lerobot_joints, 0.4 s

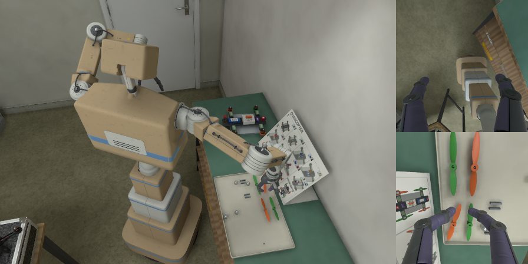R joints 88 117 -121 94 -57 -1 -51, 55 -639 61, 0 1 -100, -46 89 1, 23, tips 0 -20 146, 0 19 147. L joints 124 12 -118 100 -65 29 -94, 383 144 280, 0 0 -100, 0 -100 0, 126, tips 0 75 146, 0 -74 147. Torso joints 623. Base. Camera -699 -550 1293, 62 23 -75, 33 -94 -1
{"right_j1.pos": 87.9, "right_j2.pos": 117.0, "right_j3.pos": -120.7, "right_j4.pos": 94.4, "right_j5.pos": -57.4, "right_j6.pos": -0.9, "right_j7.pos": -50.9, "right_grip.pos": 18, "right_thumb_x.pos": 0.0, "right_thumb_y.pos": -20.2, "right_thumb_z.pos": 145.9, "right_index_x.pos": 0.0, "right_index_y.pos": 19.3, "right_index_z.pos": 146.6, "left_j1.pos": 124.2, "left_j2.pos": 12.4, "left_j3.pos": -117.7, "left_j4.pos": 100.2, "left_j5.pos": -64.8, "left_j6.pos": 29.2, "left_j7.pos": -93.9, "left_grip.pos": 100, "left_thumb_x.pos": 0.0, "left_thumb_y.pos": 74.5, "left_thumb_z.pos": 146.0, "left_index_x.pos": 0.0, "left_index_y.pos": -74.1, "left_index_z.pos": 146.5, "t1.pos": 622.6, "forward.pos": 0.0, "left.pos": 0.0, "turn_left.pos": 0.0}

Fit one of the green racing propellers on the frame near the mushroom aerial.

{"right_j1.pos": 88.4, "right_j2.pos": 118.4, "right_j3.pos": -125.7, "right_j4.pos": 79.7, "right_j5.pos": -53.1, "right_j6.pos": 7.0, "right_j7.pos": -64.8, "right_grip.pos": 18, "right_thumb_x.pos": 0.0, "right_thumb_y.pos": -19.9, "right_thumb_z.pos": 145.6, "right_index_x.pos": 0.0, "right_index_y.pos": 20.1, "right_index_z.pos": 146.1, "left_j1.pos": 124.1, "left_j2.pos": 12.3, "left_j3.pos": -117.7, "left_j4.pos": 100.0, "left_j5.pos": -64.8, "left_j6.pos": 29.1, "left_j7.pos": -93.9, "left_grip.pos": 100, "left_thumb_x.pos": 0.0, "left_thumb_y.pos": 74.5, "left_thumb_z.pos": 146.0, "left_index_x.pos": 0.0, "left_index_y.pos": -74.1, "left_index_z.pos": 146.5, "t1.pos": 623.0, "forward.pos": 0.0, "left.pos": 0.0, "turn_left.pos": 0.0}
